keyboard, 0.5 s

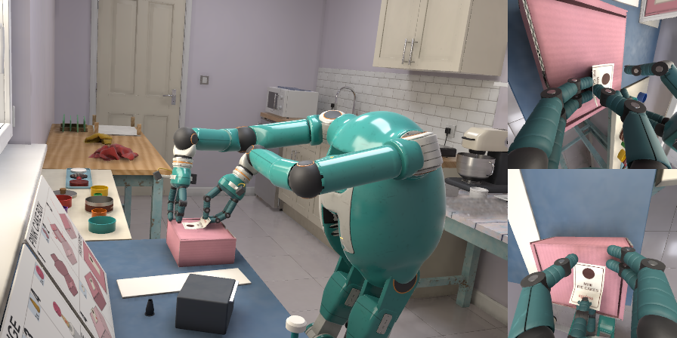R -188 459 1376, -1 96 -27, -36 24 90, 42, tips 0 -30 146, 12 29 146, -12 28 146. L -94 455 1394, -55 79 -28, -78 -60 -17, 0, tips 0 9 145, 12 -7 147, -12 -5 147. Base. Camera 560, 2 21 98, 100 -9 0

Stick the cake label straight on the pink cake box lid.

R> middle 0 1 1 L> a15 r27 s7 l2
